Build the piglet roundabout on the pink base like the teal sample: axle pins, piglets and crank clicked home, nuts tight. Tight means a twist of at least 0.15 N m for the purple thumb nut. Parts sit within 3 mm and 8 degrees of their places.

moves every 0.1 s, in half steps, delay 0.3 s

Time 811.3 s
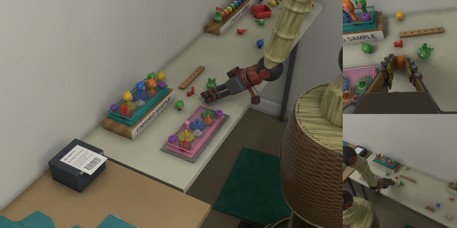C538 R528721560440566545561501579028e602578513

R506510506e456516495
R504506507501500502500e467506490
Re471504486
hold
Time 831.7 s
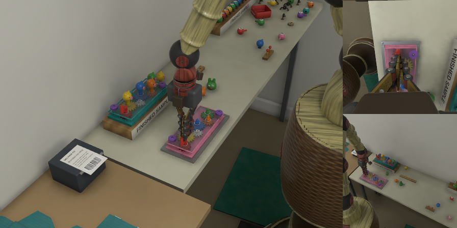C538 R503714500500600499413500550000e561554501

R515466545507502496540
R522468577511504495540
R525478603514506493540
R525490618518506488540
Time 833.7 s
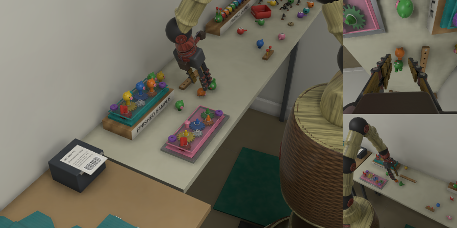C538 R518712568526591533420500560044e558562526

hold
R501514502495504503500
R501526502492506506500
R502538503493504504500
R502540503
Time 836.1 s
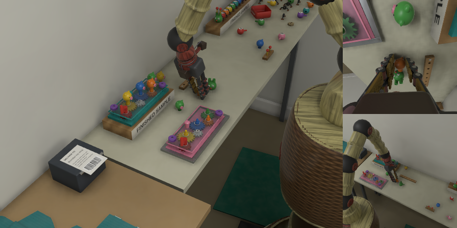C538 R518723568524593529422501562029e554568530

hold
R504474502
R509450499499506503500
R521438498496524505500
R537452495492544506500
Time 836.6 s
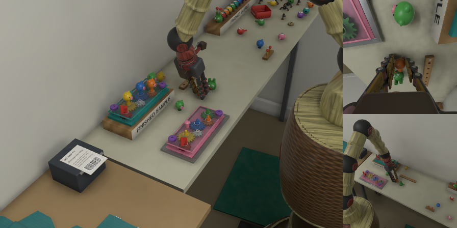C538 R518723568524593529422501562029e555567529

R540470500491556508500
R543486503491558508500
R543496510492558510500
R545500513493558512500
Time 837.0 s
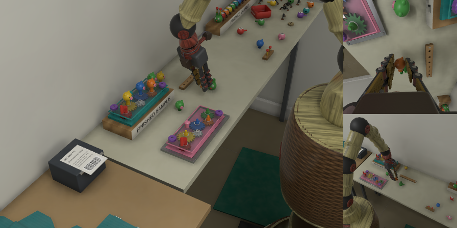C538 R522711567525594522436500577029e564560529

R545502518496560512500
R546500522496558512500
R547500527499558513500
R548502533501558512500
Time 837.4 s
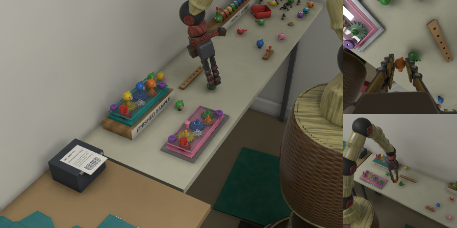C538 R530710569524597507473500596029e571558535

R550502539501558512500
R549502544503558512500
R549502552505558511500
R551502555507556510500
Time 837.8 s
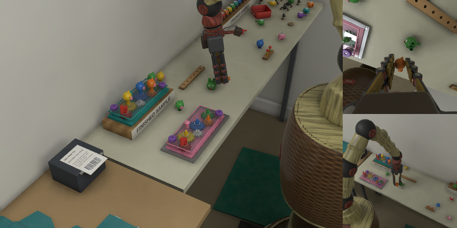C538 R540710574516599498515500599029e579556541

R554502563507556510500
R554502570509558511500
R555504579508558509500
R555504583510556508500
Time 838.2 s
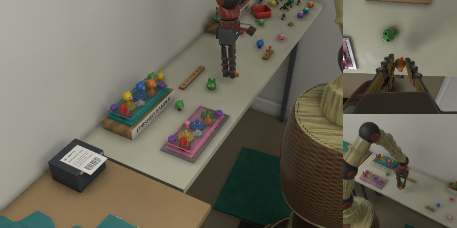C538 R550709585506600497553500585029e588555546

R557506589516550509500
R554508589521542510500
R549510581527524511500
R538512564532506512500
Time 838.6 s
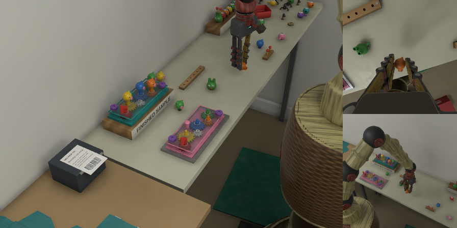C538 R561710601498600502582500557029e596556553

R525510538533500514500
R523498523532496512500
R524546472525492512500
R492514491531484518500
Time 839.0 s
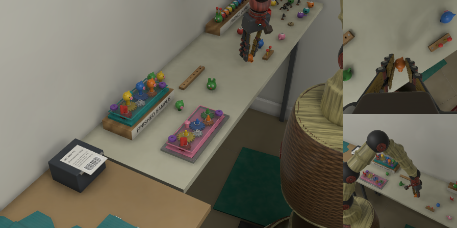C538 R570711616492597522592499540029e602557555

R502500511536490522500
R506482520538500521500
R512518492535498517500
R505514497537498516500
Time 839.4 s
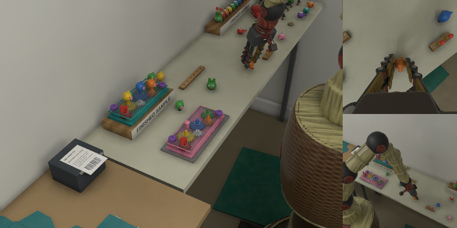C538 R569712616480586546592500540029e603558552

R504516495537500516500
R502516496537500516500
R502514496538498518500
R503516498538498518500
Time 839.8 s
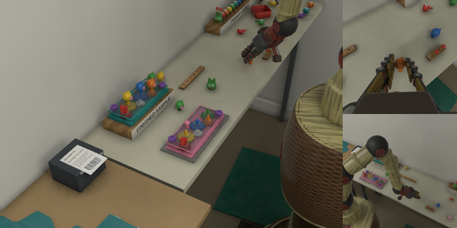C538 R571715614471569566592500540029e603567557

R502516496538498518500
R502518496537500516500
R501518497535500517500
R501520497535498517500
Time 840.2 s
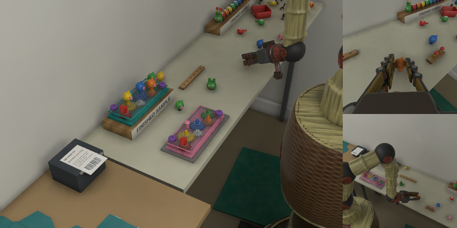C538 R572717614465549580592500540029e600584566

R501516497532498515500
hold
R500506500
hold
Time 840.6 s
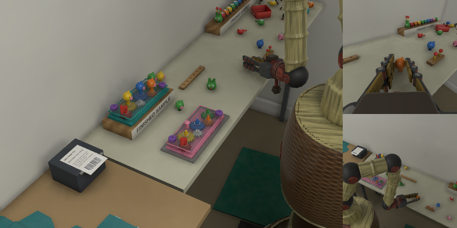C538 R572720613461523589592500540029e598606573

hold
R502512503511500505500
R502516503521500510500
R503520501517500508500
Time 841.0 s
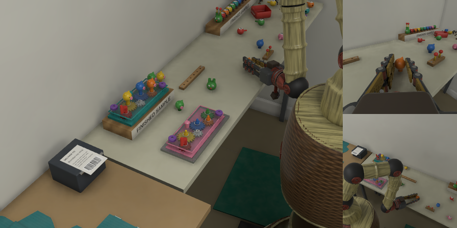C538 R572720612460518590591500540029e598608573

R501516502
R504512502
hold
R504512502497500499500
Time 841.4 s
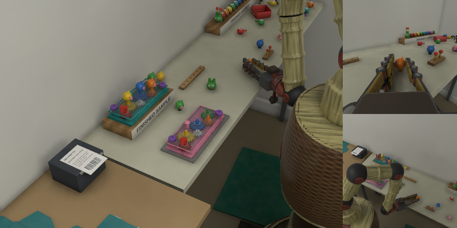C538 R572722612460506591592500540029e596619575

hold
hold
R504508502
R503506501496500498517
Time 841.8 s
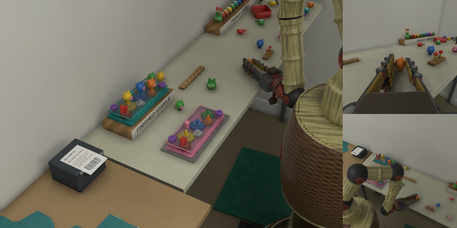C538 R572722612460505591591500540029e596619575

hold
hold
R504506502
hold
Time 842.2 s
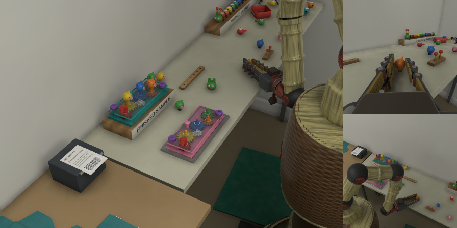C538 R572722612460506591592499540029e596619575

R502504503498500501500
hold
hold
hold
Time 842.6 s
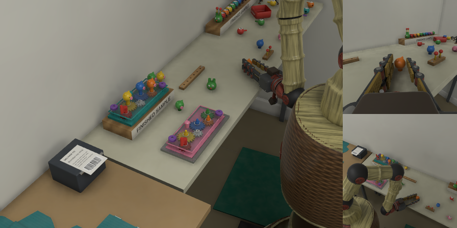C538 R572722612460506591592499540042e596618575

hold
R503486505491500497500
R503468505481498493500
R503460508473498489500
R503470508467500486500
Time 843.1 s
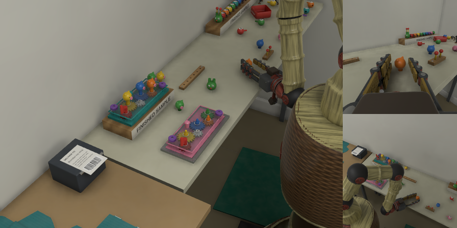C538 R572722612460509591592500540046e596616574

R501476509465500483500
R500480507463500484500
R500486507463500484500
R500488507463500484500
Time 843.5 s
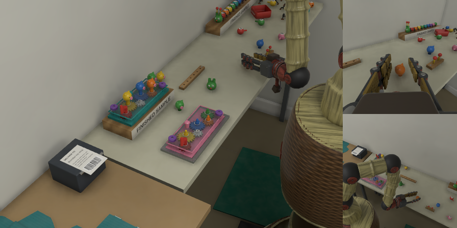C538 R572714613461531587591500541046e600591568

R500490507463500484500
R501490509463500484500
R501494509463500484500
R501496509463500484500
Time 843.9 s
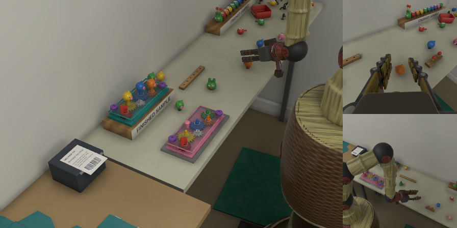C538 R571711613467556575591500541046e603570558

R501498509464500485500
R501500509465496483500
R501502509465490480500
R513500513466498482500
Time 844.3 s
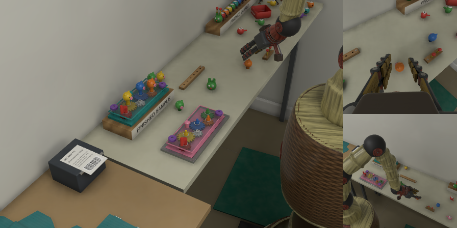C538 R571709615474577558591500540046e605559550

R531500518463500481500
R501502504461490485500
R499504506461490488500
R513506508463500488500
